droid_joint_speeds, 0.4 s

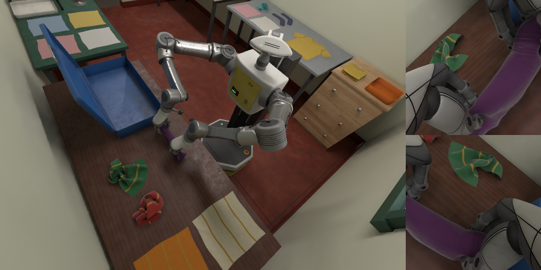R joints 90 51 -90 115 68 -67 86, 633 -78 850, -23 2 -97, 97 7 -23, 21, tips 15 32 134, 27 72 136, 7 66 134, -11 46 60. L joints 110 49 -122 118 54 -38 97, 633 72 836, -11 -1 -99, -96 28 10, 4, tips 17 -43 134, 25 -64 135, 6 -61 135, -11 -45 64. Torso joints 579. Base. Camera 905 474 1776, -40 -36 -84, -81 58 14

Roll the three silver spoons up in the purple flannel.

[0.02, 0.00, 0.04, -0.05, 0.20, -0.01, -0.10, 0.95, 0.000, 0.003, 0.000, 0.000, 0.000, 0.000, 0.000, 0.000, 0.000, 0.000, 0.000, 0.000, 0.18, -0.06, -0.07, -0.09, 0.64, 0.15, -0.41, 0.99, 0.000, 0.000, 0.000, 0.000, 0.000, 0.000, -0.001, 0.003, -0.001, 0.000, 0.000, 0.000, 0.000, 0.000, 0.000, 0.000]
